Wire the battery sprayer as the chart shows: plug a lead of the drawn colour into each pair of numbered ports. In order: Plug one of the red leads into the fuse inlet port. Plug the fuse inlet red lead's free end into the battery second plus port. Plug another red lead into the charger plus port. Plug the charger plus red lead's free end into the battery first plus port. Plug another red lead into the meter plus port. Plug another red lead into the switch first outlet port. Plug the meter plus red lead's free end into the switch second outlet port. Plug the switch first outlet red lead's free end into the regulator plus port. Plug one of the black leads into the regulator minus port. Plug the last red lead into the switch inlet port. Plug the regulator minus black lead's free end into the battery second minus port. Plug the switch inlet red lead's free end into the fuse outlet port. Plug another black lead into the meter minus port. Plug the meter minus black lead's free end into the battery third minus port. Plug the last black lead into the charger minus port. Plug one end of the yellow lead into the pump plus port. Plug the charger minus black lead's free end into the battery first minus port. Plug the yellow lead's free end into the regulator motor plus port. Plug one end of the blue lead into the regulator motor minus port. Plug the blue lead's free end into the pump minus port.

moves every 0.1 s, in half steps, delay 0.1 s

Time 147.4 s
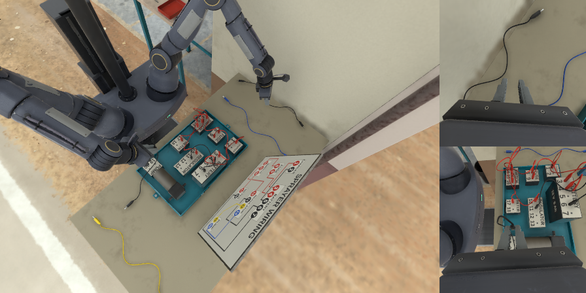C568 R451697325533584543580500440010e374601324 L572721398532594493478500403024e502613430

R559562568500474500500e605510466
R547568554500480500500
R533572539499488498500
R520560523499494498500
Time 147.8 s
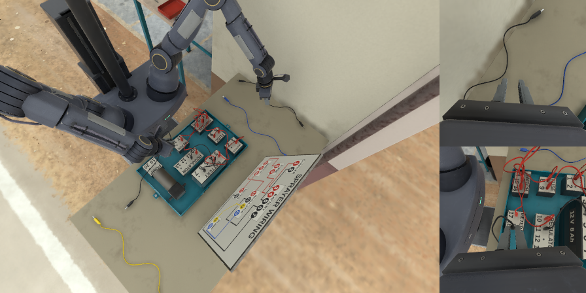C568 R462712337526584548588500453010e394604317 L572721398532594493478500403024e502613430

R509544511
R502522503
hold
hold
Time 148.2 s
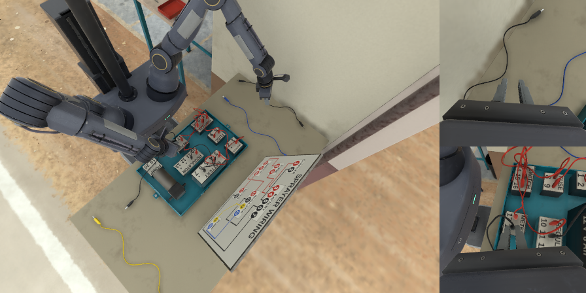C568 R463718339526584548589499454010e400607314 L572721398532595493478500403024e502613430

hold
hold
R499502498503500501500 L511508503500500500497
R499504498504500500500 L526518509500500500497
R500506500 L539532512
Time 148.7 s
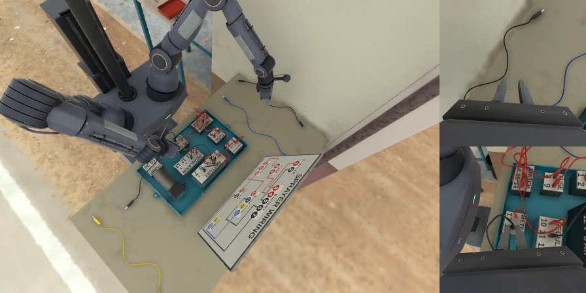C568 R464718339525583549589500454010e401607313 L575723399532595493478500403024e504615429

R498506501 L545538514
R498508501 L533538509e539536503
R497510499 L516532505
R497510499 L504518502
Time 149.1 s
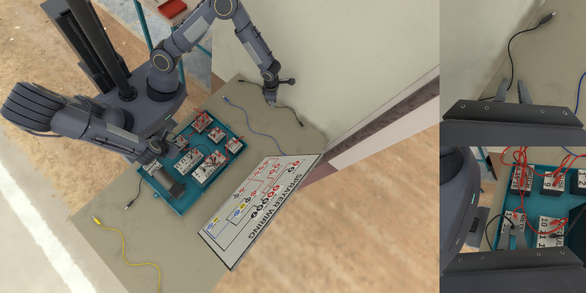C568 R464720339526583549589500454010e402608312 L582731401531595493478500403021e512622430

R497510499
R498506501
hold
hold
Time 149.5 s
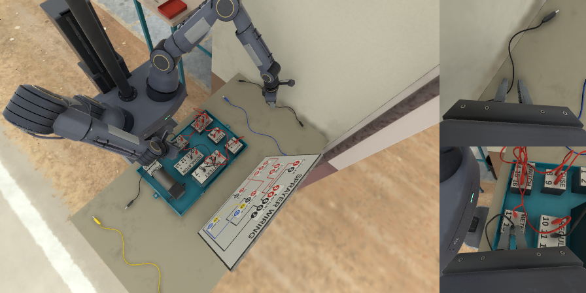C568 R464721339525583549589500454010e403609311 L582732401532595493478500403021e513622429

hold
hold
R498508501 L498506501
R498518501 L498512501
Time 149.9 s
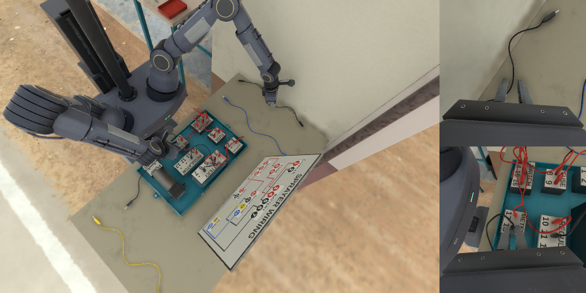C568 R464722339526583549589500454010e403609311 L582733401532595493478500403021e513622429

R498522501 L498512501
R498524501498502501500 L498508501
R498518501
L500502500
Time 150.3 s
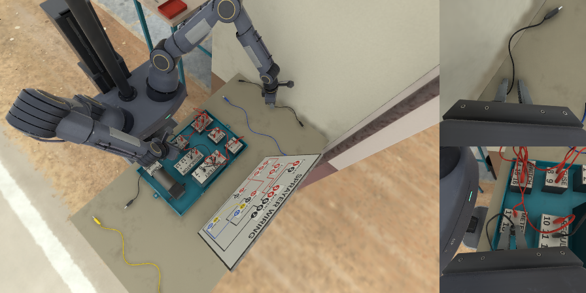C568 R464723339526583550589500453010e404610310 L582735401532595493478500403021e514623429

L499500498
L499498498500500500479
hold
hold
hold
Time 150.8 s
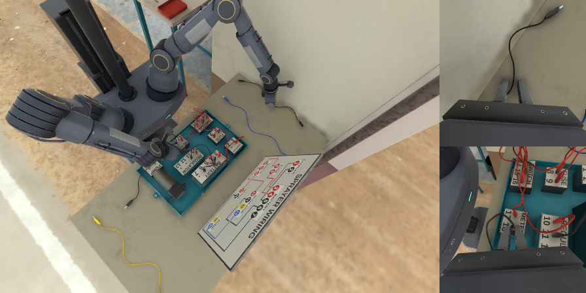C568 R464723339526583550588500453010e404610310 L582735401532595493478500403020e514624429

hold
hold
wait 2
R498512501
R498502501
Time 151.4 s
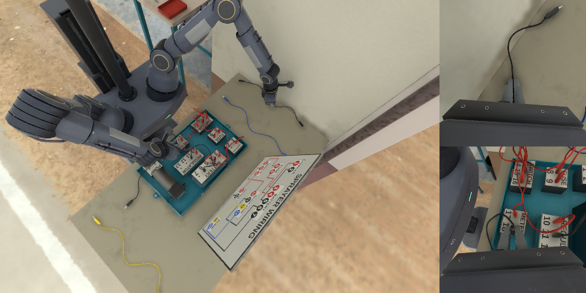C568 R464723339526583550588500453010e404610310 L582735401532595493478500403001e514624429

R498496501
hold
hold
hold
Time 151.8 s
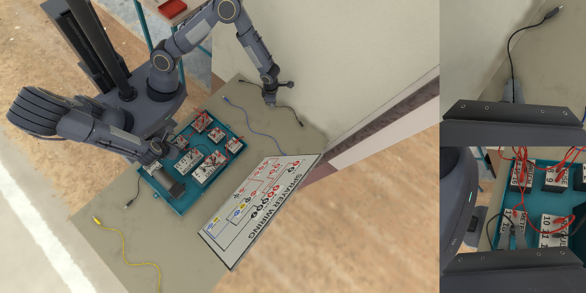C568 R464723339525584548588500453010e404610311 L582735401532595493478500403001e514623429

R498496501502500499510 L494498497
R497494499502500499507 L491498492
R495480496 L488498486
R493462492499500498500 L484498484
R490448487492502502500 L478496478
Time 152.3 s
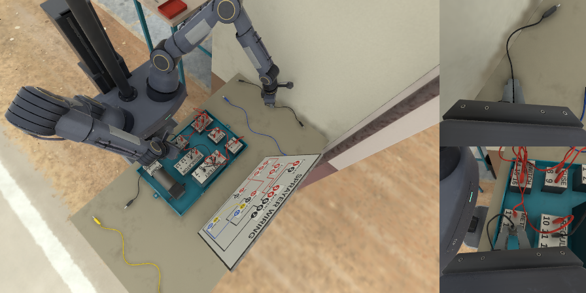C568 R463721338526583549588500453017e401608312 L581735399532595493478500402001e513622427

R488438484486502508500 L477498476
R485432481479504512500 L473498472
R481434479472506516500 L471498468
R464454472469506518500 L467498466
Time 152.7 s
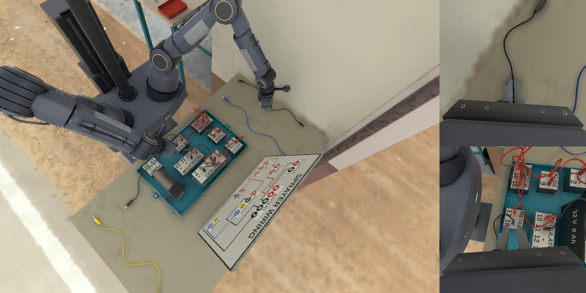C568 R461707335522590538587500451017e389601323 L576735393532595493478500403001e511620423

R447480468469506518509 L468498463
R436502465470506519500 L464500461
R433512467468506520500 L464498461
R435516466468506520500 L466498464
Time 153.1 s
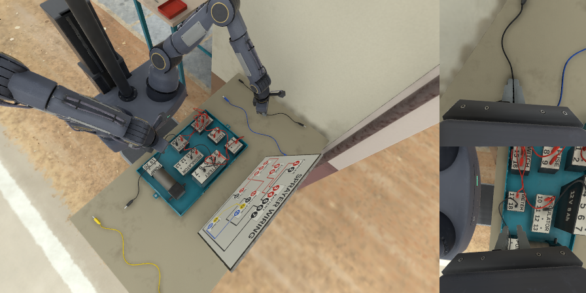C568 R450704328510598516585500447017e381599328 L569735385532595493478500403001e509618417

R433514467468506520500 L470498467
R433514467471506521500 L474500471
R434516468471506521500 L476498474
R435516466471506521500 L478498478
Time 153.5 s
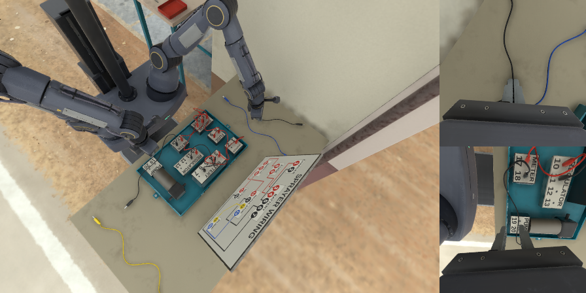C568 R436707321495600493582500443026e379599330 L563735379532595493478500403001e506617412

R433516467469506522500 L480500481
R433516467471506521500e523496512 L486500487
R434516468471506521500e531496515 L490500490
R436516467471506521500
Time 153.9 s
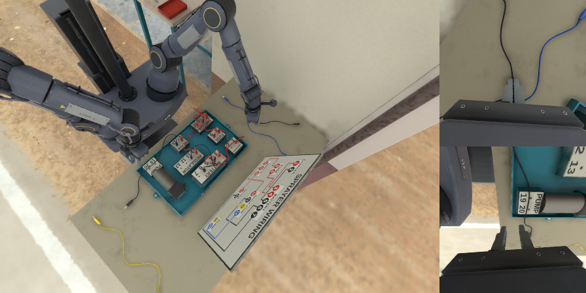C568 R423711313479594472580500440026e382598332 L560735375532595493478500403001e505617409

R433516467470506524500
R434516468472506523500
R438514471473506522500
R449512474480504518500
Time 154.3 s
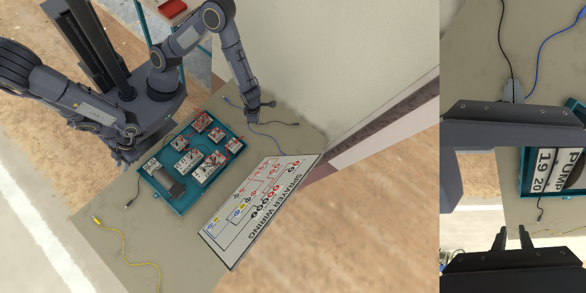C568 R409714306463581455577500436026e394599334 L559735374532595493478500403001e505617409

R462508482488502511500
R479504491
hold
R497500499
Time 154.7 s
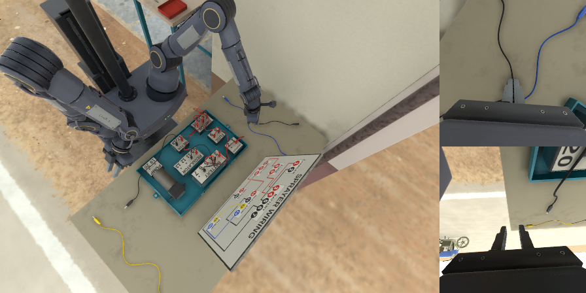C568 R403716303457575449576500435026e399599335 L559735374532595493478500403001e505617409

R498500501
hold
hold
R507504487498500501500 L497498499500500500519
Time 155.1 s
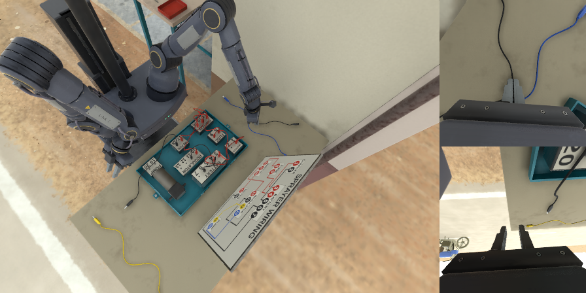C568 R402716303457575450576500435026e399599335 L559735374532595493478500403001e505617409

R517510472497500502500
R528516456495500503500
R537518444493500504500
R547524432492500507500
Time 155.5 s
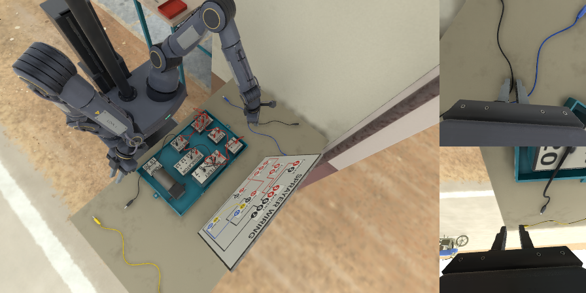C568 R408719294455572447576500435026e410603333 L559735374532595493478500403020e505617409

R550526426491498508500
R545530429491498508500
R535532439491498505500
R518534462e557540491 L498490501
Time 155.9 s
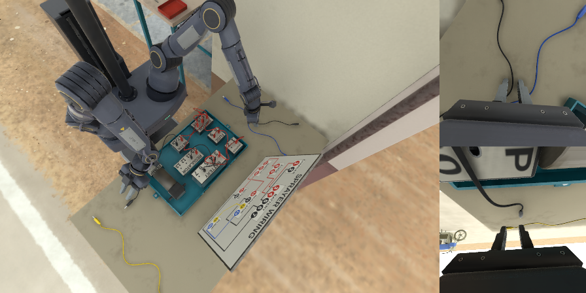C568 R418726279451566443576500435026e427613328 L559735374532595493478500403020e505617409

R505530481498498501500e541532495 L498482501
R501520493 L498472501
L498470501
R498498501499500498500 L498478501
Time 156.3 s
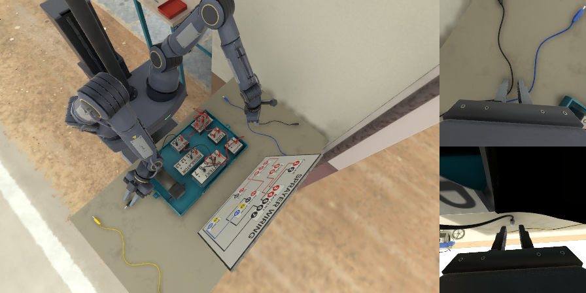C568 R419730277451565442577500436026e433617327 L559730374532595493478500403020e503614412

hold
hold
R497500499
hold
R495508498498502504500
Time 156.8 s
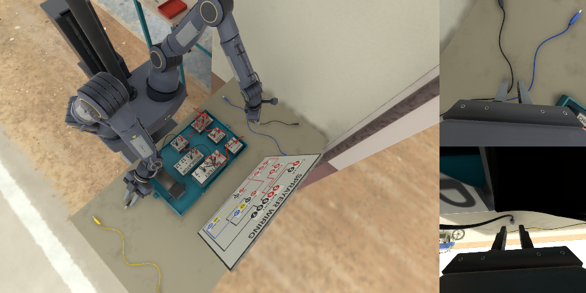C568 R419730277452565442577500436026e433617328 L559729374532595493478500403020e503614412

R495516496496502505500
R495518496
R496514498498500501500
hold
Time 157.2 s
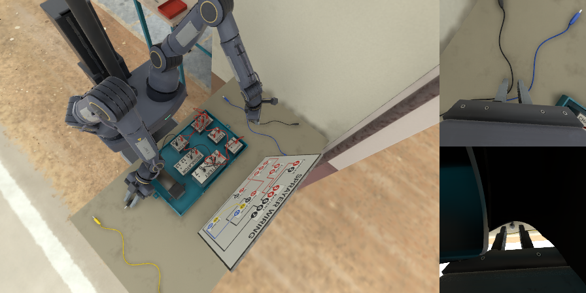C568 R418733276449563441576500435026e437621327 L559729374532595493478500403020e503614412

hold
hold
R498500501500500500474
hold
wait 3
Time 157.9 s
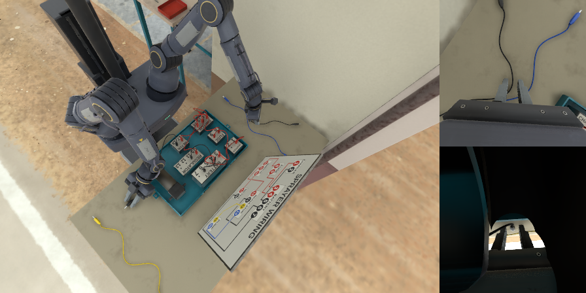C568 R418734276449562440576500435018e438621327 L559729374532595493478500403020e503614412

hold
hold
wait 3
R502484503502502499500 L497484502499490498506
R506468506502502496500 L498472504500480496500
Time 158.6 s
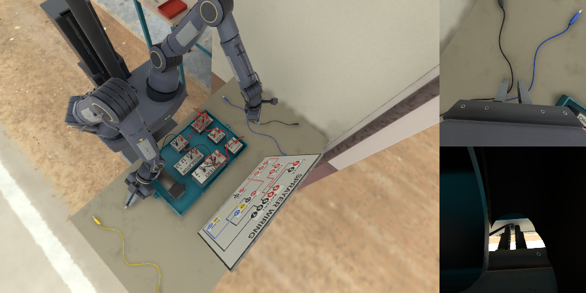C568 R418734276449562441576500435009e437620327 L559729374532595493478500402020e502614412

R513456511508504491500 L496468505500470491500
R521450513514508485500 L494472506500464491500e464484465
R538448515521510481500 L491474508500462491500
R548454516523512480500 L490476510501464493500
